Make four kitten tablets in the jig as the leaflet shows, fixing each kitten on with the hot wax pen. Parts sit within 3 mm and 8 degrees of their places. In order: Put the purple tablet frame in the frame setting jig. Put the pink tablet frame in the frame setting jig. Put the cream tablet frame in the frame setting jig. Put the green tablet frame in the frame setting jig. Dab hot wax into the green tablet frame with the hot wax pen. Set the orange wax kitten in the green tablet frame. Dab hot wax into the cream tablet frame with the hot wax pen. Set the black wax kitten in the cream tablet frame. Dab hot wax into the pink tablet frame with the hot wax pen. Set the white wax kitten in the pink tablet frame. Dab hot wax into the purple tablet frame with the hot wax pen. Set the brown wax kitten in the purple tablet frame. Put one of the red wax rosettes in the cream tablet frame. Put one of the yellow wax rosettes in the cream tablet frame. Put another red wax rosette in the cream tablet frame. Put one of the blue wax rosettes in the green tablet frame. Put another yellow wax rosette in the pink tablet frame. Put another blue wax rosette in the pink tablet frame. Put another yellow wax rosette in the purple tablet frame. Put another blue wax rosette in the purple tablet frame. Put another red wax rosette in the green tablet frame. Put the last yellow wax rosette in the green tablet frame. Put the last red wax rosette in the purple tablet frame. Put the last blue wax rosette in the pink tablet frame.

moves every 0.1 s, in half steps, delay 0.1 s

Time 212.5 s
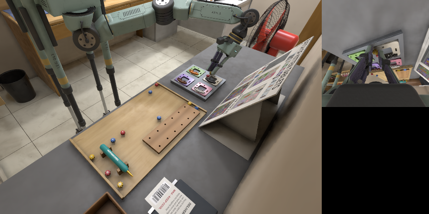C547 R568621428458589482539500408014e507571467

R500484500
R499488498509504500500
R498490496514506502500
R499494494514506502500
R501498497512504501500
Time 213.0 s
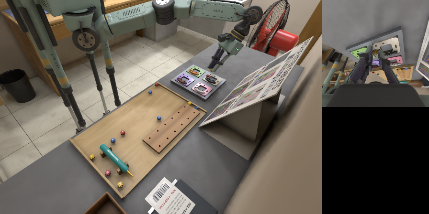C547 R568618428457590489536506407014e508569462

R500498500
R498498501502502499500
hold
hold
hold
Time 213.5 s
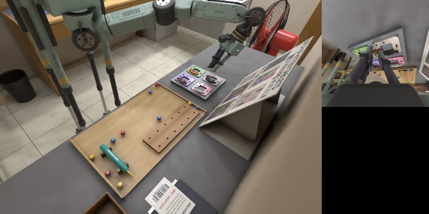C547 R568617428457590495534511406014e509569459

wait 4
R502504499501500502500
R502508499499500503500e504504489
R502512499498502505500e504504480
R500512500499502507500e507506472
R500514500498502505500e505506478
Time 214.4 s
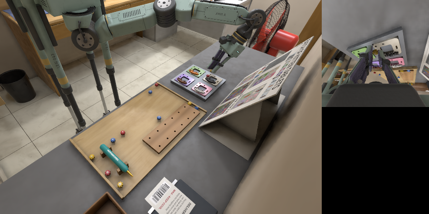C547 R568619428454589494533511406014e509569457

R502514499499500503500e505506487
R503510501499500503500e502508490
R500510500
R500508500
R500506500
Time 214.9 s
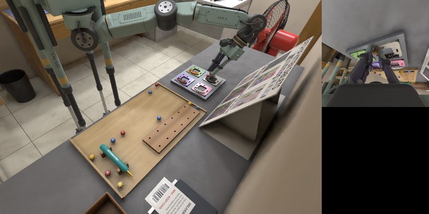C547 R568622427452587494532511406014e510571453

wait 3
R500504500
R500500500
R500498500
hold
R498498501
R498498501
R500498500
hold
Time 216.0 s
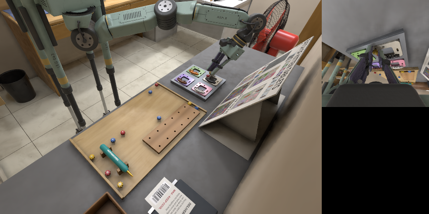C547 R568621428452587494532511406014e510571454

hold
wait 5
R500502500
R500504500
R498504501
R500504500
